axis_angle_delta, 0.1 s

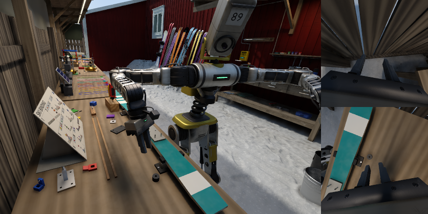R 226 -453 166, 23 17 -96, 58 -82 0, 25. L 575 171 224, 62 -18 -76, -28 -96 0, 50. Base. Camera 675 -640 515, -83 44 -36, 45 89 6

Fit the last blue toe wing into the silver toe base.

right position: -1.1 -3.7 -0.5; rotation: 0.01 -0.04 -1.00 18.5
left position: 0.0 0.0 0.0
